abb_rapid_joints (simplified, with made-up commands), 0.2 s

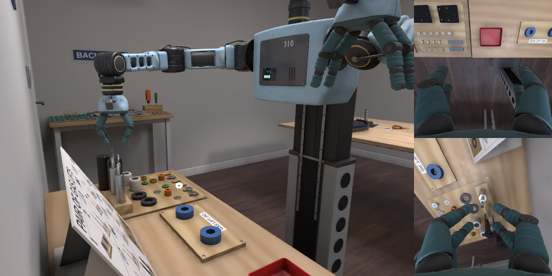R joints 88 34 -94 70 90 -85 55, 577 -213 238, 0 0 -100, 94 -33 0, 33, tips 19 -24 131, 19 25 131, -19 25 131, -19 -25 131. L joints -37 86 67 126 106 -115 127, 320 371 412, 0 0 -100, 0 -100 0, 112, tips 19 66 131, 19 -66 131, -19 -66 131, -19 66 131. Torso joints 775. Base. Camera 758 632 416, -50 -84 -21, -86 51 0
T_ROB_R: MoveAbsJ [88.2,34.3,-93.7,69.8,90.2,-85.1,55.0], v10, fine, tool0;
T_ROB_R: g_MoveTo 32.8;
T_ROB_R: Set_thumb [18.6,-23.8,131.2];
T_ROB_R: Set_index [18.6,25.2,131.5];
T_ROB_R: Set_middle [-18.6,25.2,131.4];
T_ROB_R: Set_ring [-18.6,-25.1,131.4];
T_ROB_L: MoveAbsJ [-37.3,86.5,67.1,126.0,106.2,-115.4,126.8], v10, fine, tool0;
T_ROB_L: g_MoveTo 111.7;
T_ROB_L: Set_thumb [18.6,66.1,131.1];
T_ROB_L: Set_index [18.6,-66.1,131.0];
T_ROB_L: Set_middle [-18.6,-66.1,131.0];
T_ROB_L: Set_ring [-18.6,66.1,131.0];
Set_torso [774.7];
Set_base [0.0,0.0,0.0];

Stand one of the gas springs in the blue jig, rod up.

T_ROB_R: MoveAbsJ [82.9,32.7,-94.8,67.2,87.8,-79.8,54.4], v200, fine, tool0;
T_ROB_R: g_MoveTo 16.7;
T_ROB_R: Set_thumb [18.6,-18.9,129.6];
T_ROB_R: Set_index [18.6,16.6,129.4];
T_ROB_R: Set_middle [-18.6,16.6,129.4];
T_ROB_R: Set_ring [-18.6,-16.6,129.4];
Set_base [-0.1,-0.2,0.0];
